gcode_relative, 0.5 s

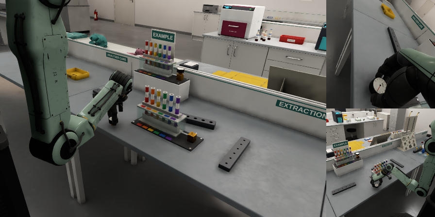R 381 244 42, 0 0 -100, 39 92 0, 36, tips 20 30 148, 31 85 150, 8 84 149, -13 48 74. Base. Camera -93 -591 587, 61 65 -45, 75 -66 5

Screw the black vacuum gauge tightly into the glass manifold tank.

G91 G1 X23.4 Y-67.0 Z30.2 A-0.2 B0.1 C-2.0 S20.9
M100 (ring) 0.0 1.4 -4.7
